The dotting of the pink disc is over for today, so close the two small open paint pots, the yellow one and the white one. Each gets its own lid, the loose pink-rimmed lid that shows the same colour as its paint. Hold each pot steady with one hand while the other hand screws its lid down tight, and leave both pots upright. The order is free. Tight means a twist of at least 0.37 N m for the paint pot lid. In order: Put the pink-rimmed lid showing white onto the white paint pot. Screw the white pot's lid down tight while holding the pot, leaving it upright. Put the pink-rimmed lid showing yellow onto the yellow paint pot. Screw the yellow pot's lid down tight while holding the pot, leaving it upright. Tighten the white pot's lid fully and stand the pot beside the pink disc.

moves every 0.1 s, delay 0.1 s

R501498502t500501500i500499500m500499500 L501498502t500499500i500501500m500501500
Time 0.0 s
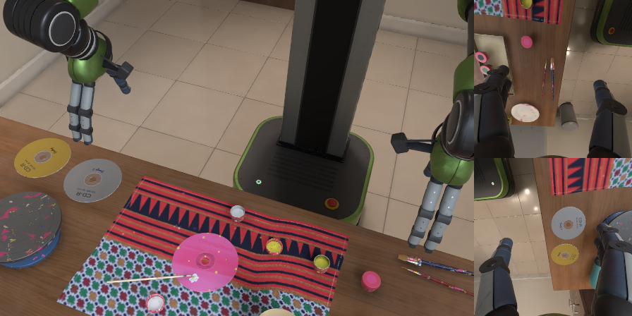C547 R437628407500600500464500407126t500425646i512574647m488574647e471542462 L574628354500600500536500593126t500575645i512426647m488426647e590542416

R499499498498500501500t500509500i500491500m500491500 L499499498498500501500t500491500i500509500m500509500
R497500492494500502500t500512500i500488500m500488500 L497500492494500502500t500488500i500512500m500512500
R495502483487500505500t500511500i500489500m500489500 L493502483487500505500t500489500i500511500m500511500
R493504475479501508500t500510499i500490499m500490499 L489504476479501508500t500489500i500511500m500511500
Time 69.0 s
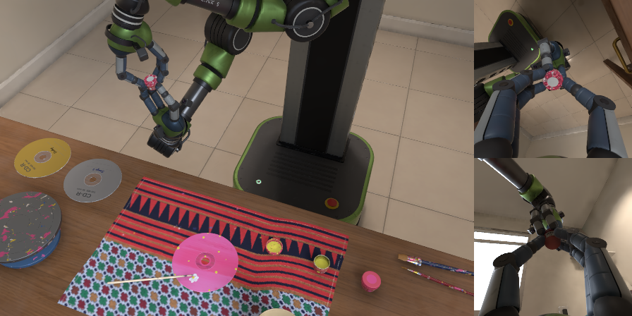C547 R452647450480402497424514564014t500481645i512510645m488514646e494647512 L450640449521597511412523460025t500523644i512480646m488483646e534609469

Lt500502500i500496500m500496500
Ri500484492 L503501500t500503500i500495500m500495500
Lt500505500i500494500m500492500
Lt500505501
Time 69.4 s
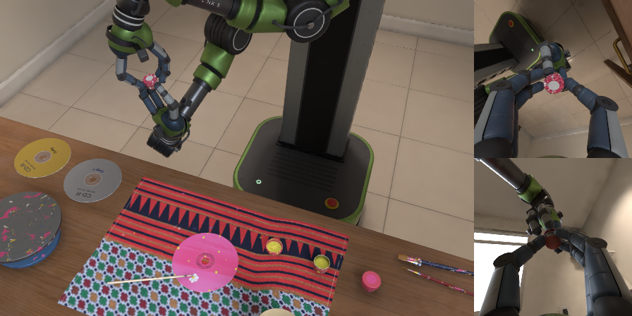C547 R451646450479402497424514563014t500482644i512511645m488515646e494647512 L451641449521597510411524461033t500527644i512476646m488478646e535610468

Lm500496500
L501499501499498500500t500499501
R501499500 L501498500498495500500
L501497500496485501500
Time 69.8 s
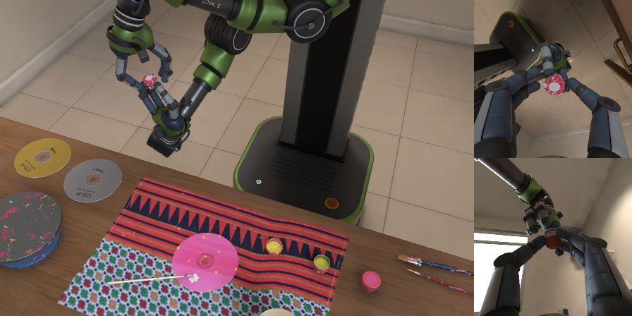C547 R451646450479402497424514563014t500482644i512511645m488515646e494647512 L451641449521597510411524460040t500530645i512472646m488473646e535610469

L500497500493475501500
L501497500492466500500
L501498500492463499500
L501498500494469499500
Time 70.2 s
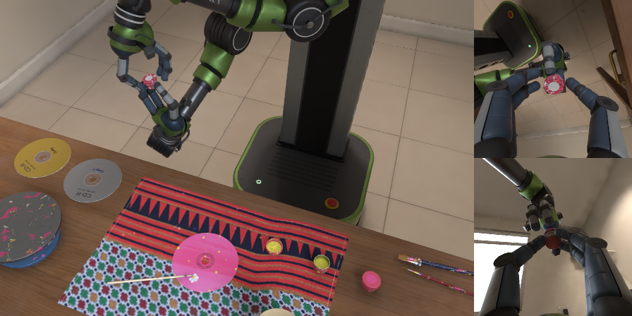C547 R451646450479402497424514563014t500482644i512511645m488515646e494647512 L451640449519598509425520438039t500528646i512472646m488473646e534610471

L501499500495478499500
L501499500497488499500
hold
hold
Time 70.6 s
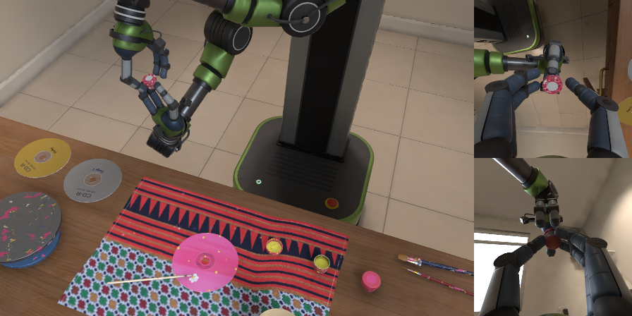C547 R451646450479402497424514563014t500482644i512511645m488515646e494647512 L451640448518598509442518421039t500528646i512472646m488473646e533608472

hold
hold
hold
Lt500499500
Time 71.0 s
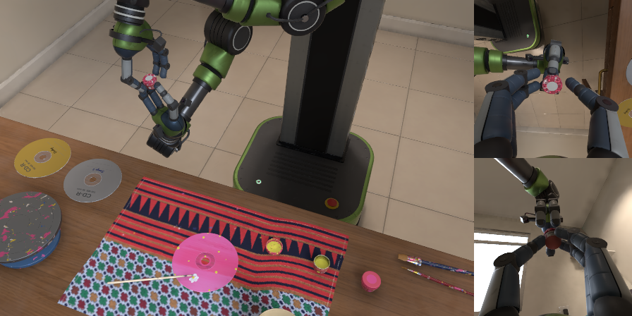C547 R451646450479402497424514563014t500482644i512511645m488515646e494647512 L451640448518598509443518420039t500528646i512472646m488473646e533608472

L500499501t500495500i500505500m500504500
L499499501t500495500
L498499502t500495500m500504500
L498499502t500495500i500505500m500499500
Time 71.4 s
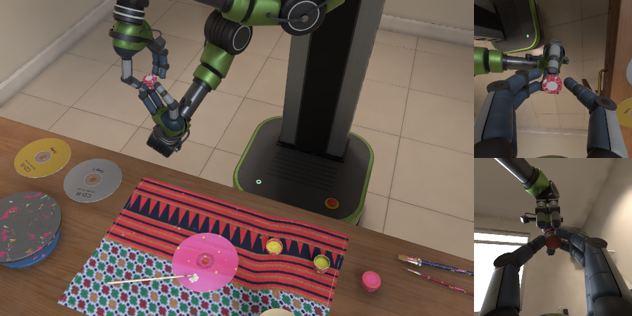C547 R451646450479402497424514563014t500482644i512511645m488515646e494647512 L451640448518598509443518420032t500524646i512476646m488474647e532607472

Lt500495500i500504500
Rt500523489i500482491 Lt500499500i500504500
L500499501t500501500i500505500
L501499501500501500500t500495498i500503499m500504499
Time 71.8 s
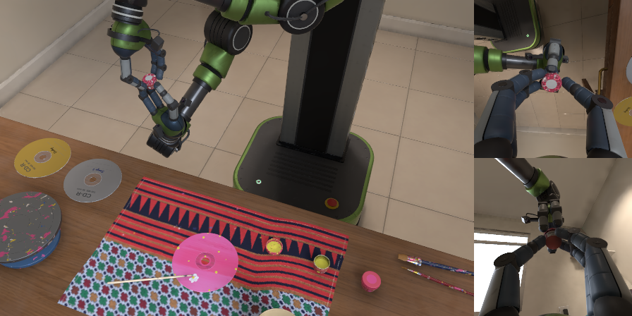C547 R451646450479402497424515563014t500482644i512511645m488515646e494647512 L450640449518598509443518420029t500522646i512480647m488473647e532607472

L501499501501504501500t500486495i500508497m500510498
L501499501501506501500t500479492i500513495m500515496
L501500501501506501500t500478490i500515494m500516495
L501500501t500480491i500516494
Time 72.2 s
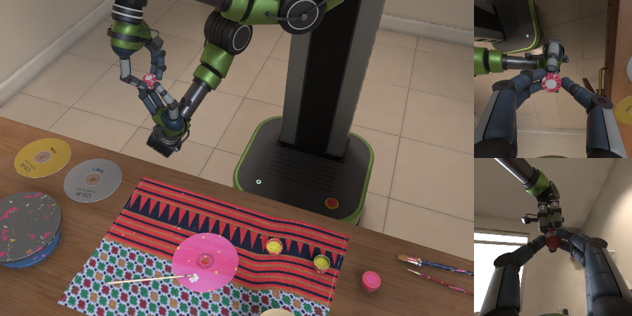C547 R451646450479402498424515563014t500482644i512512645m488515646e494647512 L450640449518598509439518422024t500519645i512481646m488476646e532607472

Lt500480492m500514496
hold
hold
L501500502501505501500t500477489i500519492m500517495
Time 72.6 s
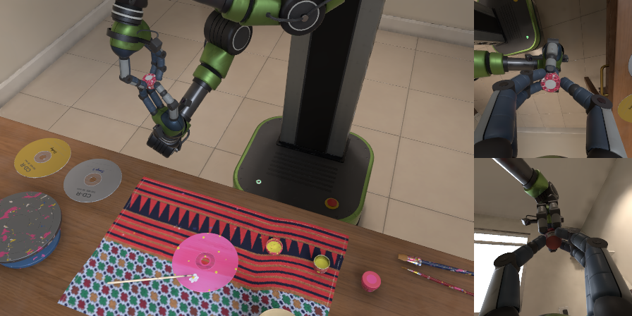C547 R451646450479402498424515563014t500482644i512511645m488515646e494647511 L450640449518598509438518424023t500518644i512481646m488476646e532607472

L500500502501510501500t500476489i500520492m500518495
L500501503502515501500
L500501503502516501500
L500501503502513501500i500520492
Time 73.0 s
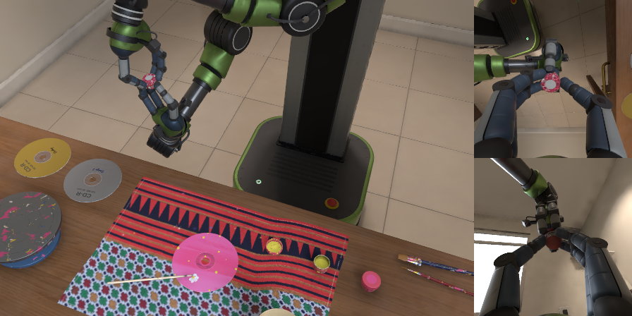C547 R451646451479402498424515564014t500482644i512511645m488516646e494647511 L450640449518598509431519430022t500518644i512481646m488477645e533608471

L500501503501509501500
L500500503501505501500
Rt500522490m500478490 L501500502
hold
